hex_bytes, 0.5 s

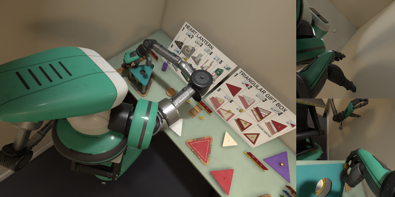R -29 815 545, -1 100 2, -99 -1 -13, 7, tips 17 32 107, 18 63 108, 7 44 72, -10 40 64, -22 40 57. L -416 705 424, -52 -54 66, -60 78 17, 96, tips 15 12 123, 21 -106 124, 4 -106 125, -13 -107 122, -28 -104 102. Base. Camera 945, 9 92 39, 99 -10 0

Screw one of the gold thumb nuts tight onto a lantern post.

800800800800800800DF97827A181384F867811800800800800800800800800800800800800800800800000800800800800800800800800800800800800800800800800800800
